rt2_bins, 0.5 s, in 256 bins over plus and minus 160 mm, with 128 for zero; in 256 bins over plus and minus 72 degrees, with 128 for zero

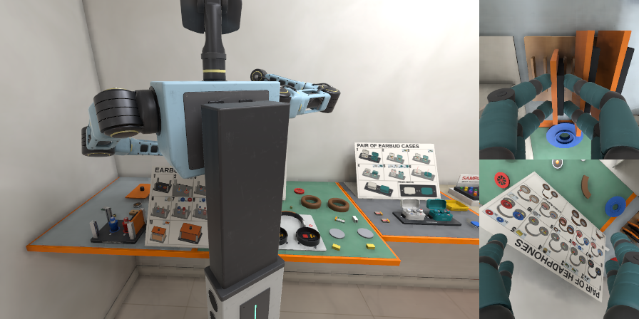R 332 -361 380, 0 0 -100, 0 100 0, 112, tips 19 -66 131, 19 66 131, -19 66 131, -19 -66 131. L 412 23 78, 0 0 -100, 82 -58 0, 8, tips 19 10 130, 19 -13 130, -19 -13 131, -19 11 131. Base. Camera -513 275 590, 79 -50 -35, -53 -85 0

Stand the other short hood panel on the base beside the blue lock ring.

0 128 128 128 128 128 128 0 128 128 128 128 128 128 128 128 128 128 128 128 151 162 166 128 128 128 255 128 128 128 128 128 128 128 128 128 128 128 128 128 128 128
